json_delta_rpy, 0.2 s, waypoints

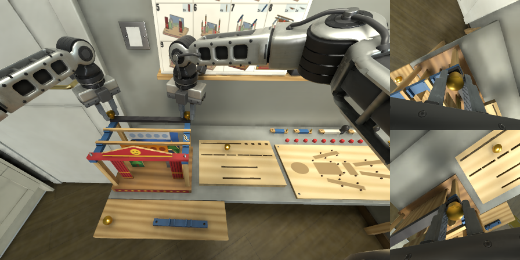R 517 -32 243, 0 0 -100, -47 -88 0, 26. L 554 236 241, 0 0 -100, 68 -73 0, 26. Base. Head -7 47. Camera 119 -10 592, 68 -8 -73, -12 -99 0

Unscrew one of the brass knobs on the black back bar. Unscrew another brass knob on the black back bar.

{"right": {"position": {"x": 0.2, "y": 0.1, "z": -0.9}, "rotation": {"roll": 0.0, "pitch": 0.0, "yaw": 26.5}, "grip": 0.17}, "left": {"position": {"x": 0.4, "y": 0.6, "z": 0.5}, "rotation": {"roll": 0.0, "pitch": 0.0, "yaw": 26.5}, "grip": 0.17}, "base": {"forward": -0.1, "left": 0.0, "turn_left": 0.0}, "head": {"pan": -0.7, "tilt": 0.0}}
